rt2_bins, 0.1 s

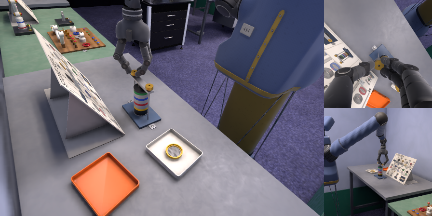R 683 -121 999, -1 1 -100, -73 69 1, 15, tips 0 -20 176, 15 17 178, -15 19 178. Base. Camera 968 431 1347, -47 -60 -65, -82 56 8

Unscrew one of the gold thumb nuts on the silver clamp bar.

0 128 129 128 129 128 166 255 128 128 128 128 128 128 128 128 128 128 128 128
